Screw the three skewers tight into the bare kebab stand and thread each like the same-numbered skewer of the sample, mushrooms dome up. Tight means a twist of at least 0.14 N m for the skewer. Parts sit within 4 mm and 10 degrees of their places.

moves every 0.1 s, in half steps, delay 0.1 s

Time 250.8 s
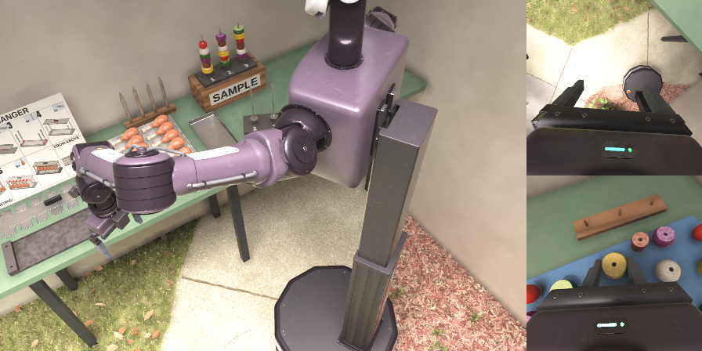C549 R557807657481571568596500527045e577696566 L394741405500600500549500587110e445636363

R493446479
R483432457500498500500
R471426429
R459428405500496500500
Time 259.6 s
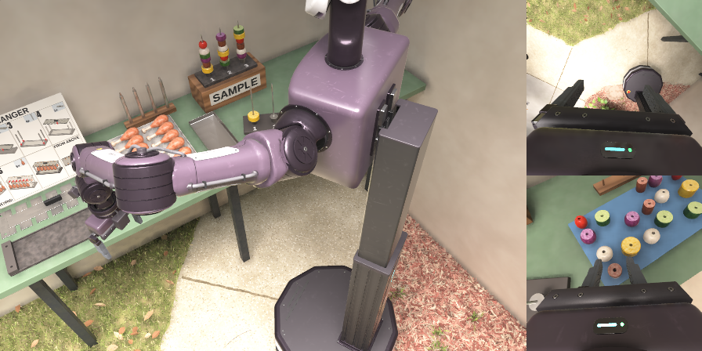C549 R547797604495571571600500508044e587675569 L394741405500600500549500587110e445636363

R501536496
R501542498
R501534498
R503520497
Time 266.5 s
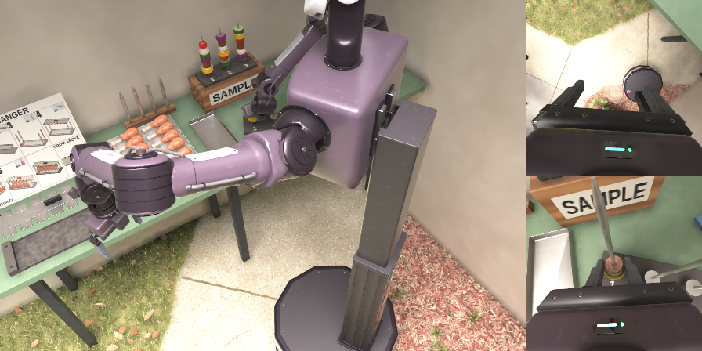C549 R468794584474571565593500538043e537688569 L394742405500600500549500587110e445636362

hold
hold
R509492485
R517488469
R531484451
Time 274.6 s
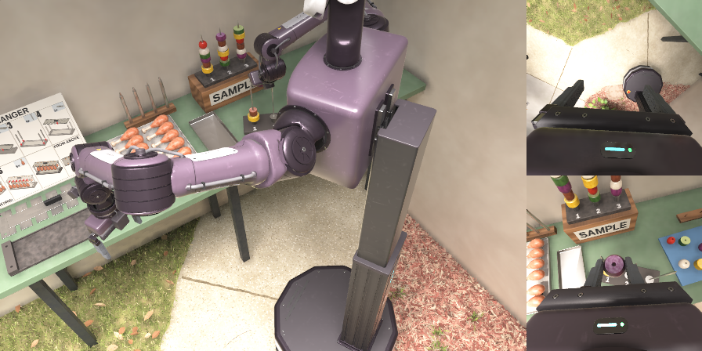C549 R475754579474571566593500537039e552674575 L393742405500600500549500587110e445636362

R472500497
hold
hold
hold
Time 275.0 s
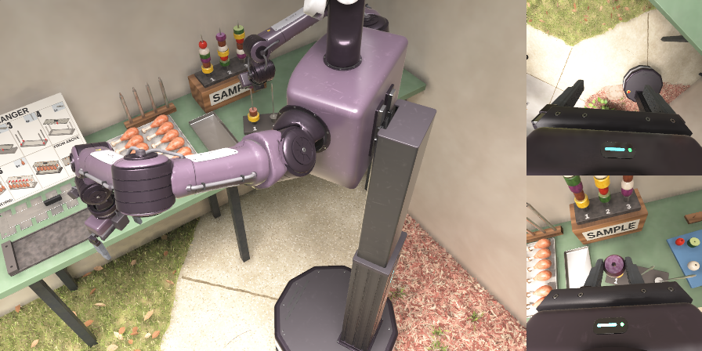C549 R470754578474571565593500537039e544675573 L394741405500600500549500587110e445636362

R502498499
hold
R501498502
R500502508
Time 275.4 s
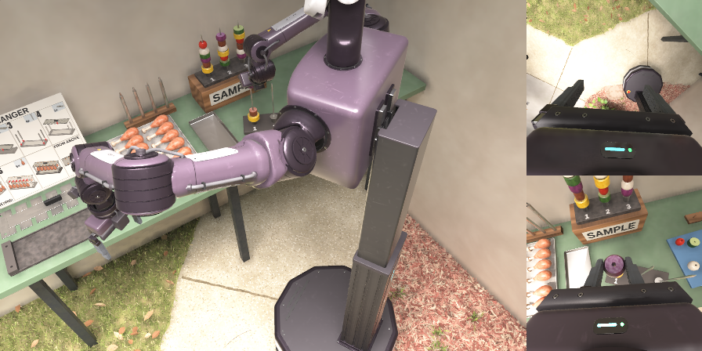C549 R470754578474571565593500537039e544675573 L394742405500600500549500587110e445636362

R500504516
R498508523
R496514526
R498524515
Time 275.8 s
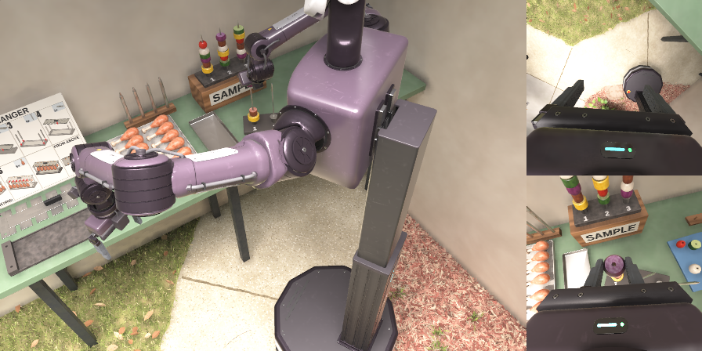C549 R469756583474571566593500537039e546675574 L394741405500600500549500587110e445636362

R502534506
R502548501
R501564498e480516493
R501580498e473520492
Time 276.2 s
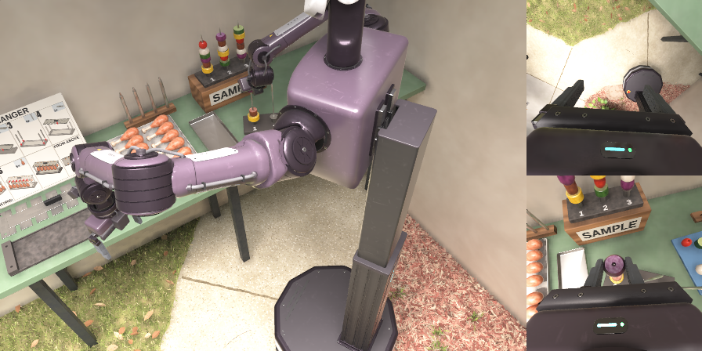C549 R468766584474571566593499537039e546677573 L394741405500600500549500587110e445636362

R502584499e473524491
R504578499
R502562499
R502538499
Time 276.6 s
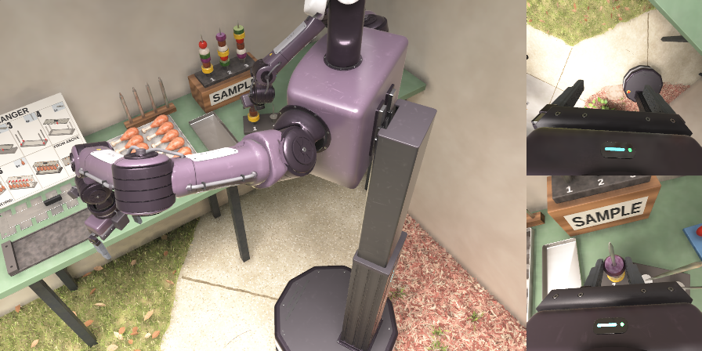C549 R468784584474571566593499537039e540682571 L394741405500600500549500587110e445636362

R504518499
hold
R502500499
hold
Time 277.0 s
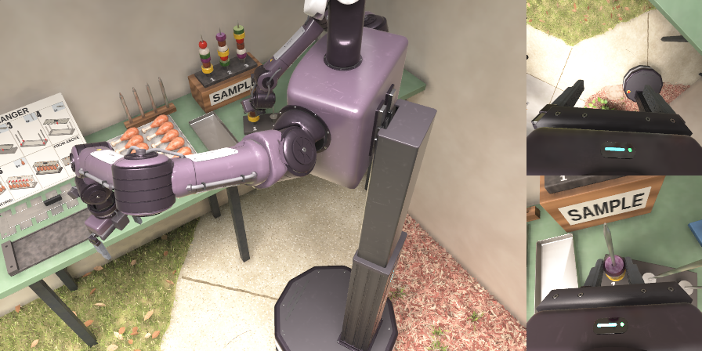C549 R468788584474571565593500537039e538685570 L394742405500600500549500587110e445636362

hold
hold
hold
R502498501
hold
hold
R504498501500500500515
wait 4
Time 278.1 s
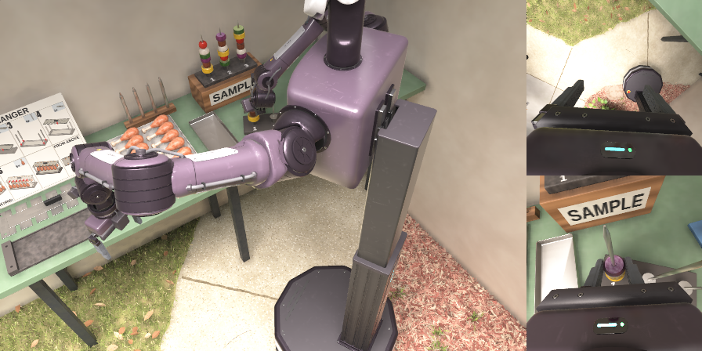C549 R468788584474571565593500537042e538684570 L394742405500600500549500587110e445636362

hold
hold
hold
R508494483501500502500
R516488467
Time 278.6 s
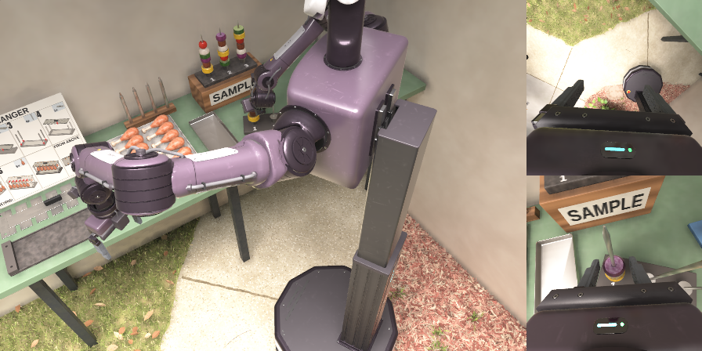C549 R469787584474571565593500537054e539684570 L394742405500600500549500587110e445636362

R532484448
R550484439500502500500
R577494453500506500500
R601506476500508500500e543498505
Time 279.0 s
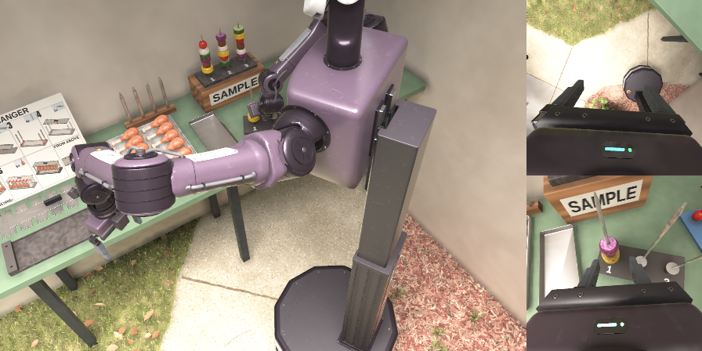C549 R477784572474571566593501536054e543686571 L394742405500600500549500587110e445636362

R621518498500510500500e544478511
R627524511500510500500
R602520513500508500500
R575514510500508500500
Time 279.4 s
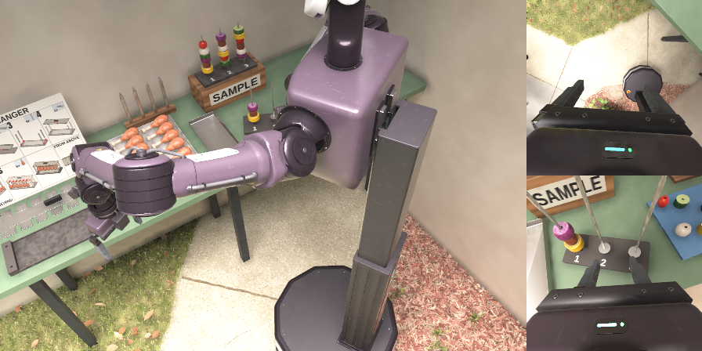C549 R503788572479571567596500530054e553682573 L394741405500600500549500587110e445636362

R564512506500506500500
R561512505500504500500e511484501
R555512506500504500500e549500500
R552510516500504500500e575512495
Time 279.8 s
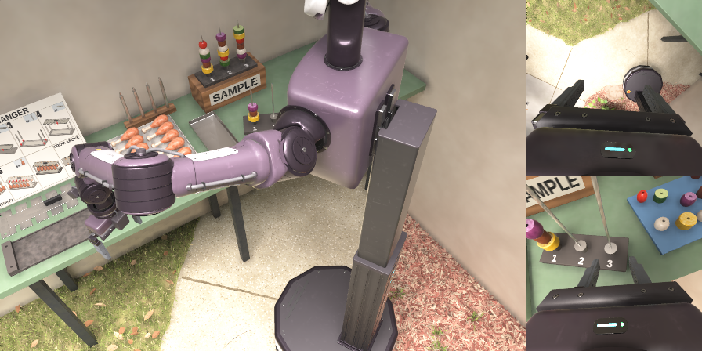C549 R516791574482571568597500526054e555677574 L393742405500600500549500587110e445636363

R550506526500504500500e566508493
R546506527501504502500e548502494
R541508533501504502500e542500493
R536508567e557498487
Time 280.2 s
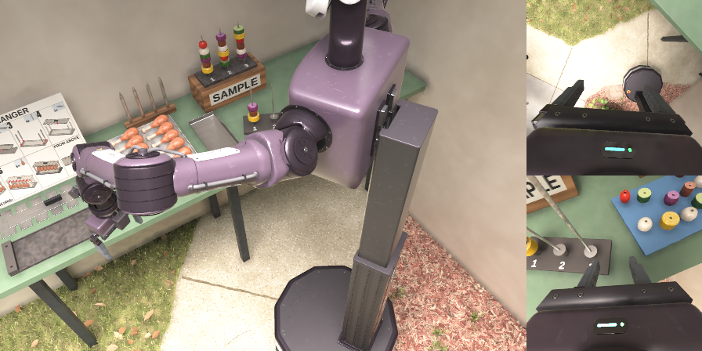C549 R526793579484571569598501522054e569678573 L394741405500600500549500587110e445636362

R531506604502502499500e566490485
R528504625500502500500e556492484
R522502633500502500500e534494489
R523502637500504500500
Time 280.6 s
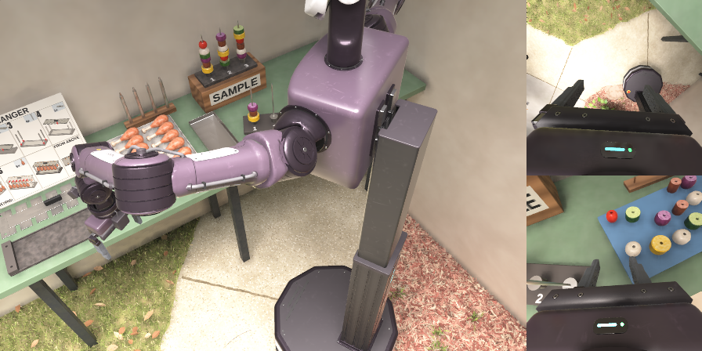C549 R532795603486570570598500520054e582677570 L394741405500600500549500587110e445636363

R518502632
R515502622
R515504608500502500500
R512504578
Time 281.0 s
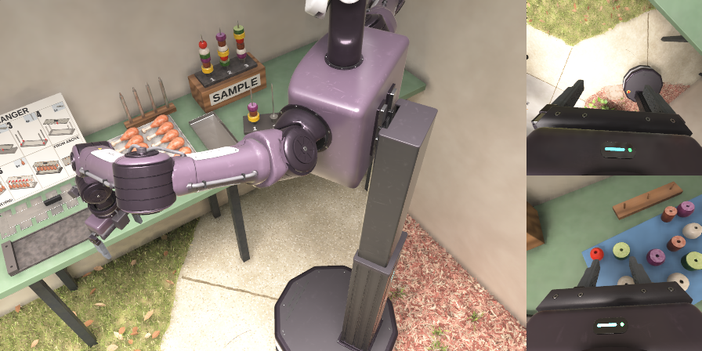C549 R536796632487570570598500519054e581677570 L394741405500600500549500587110e445636363

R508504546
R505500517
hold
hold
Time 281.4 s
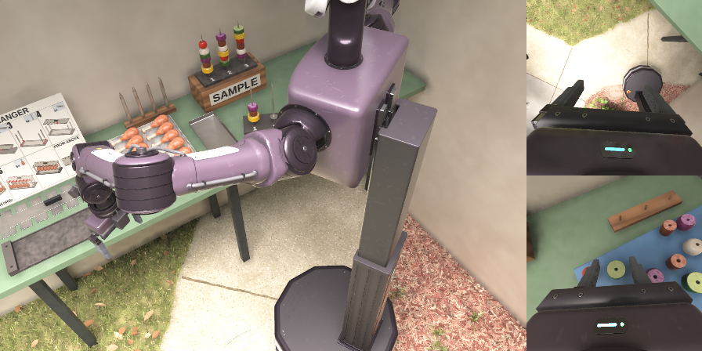C549 R537797641487571570598500518054e578680571 L394741405500600500549500587110e445636362

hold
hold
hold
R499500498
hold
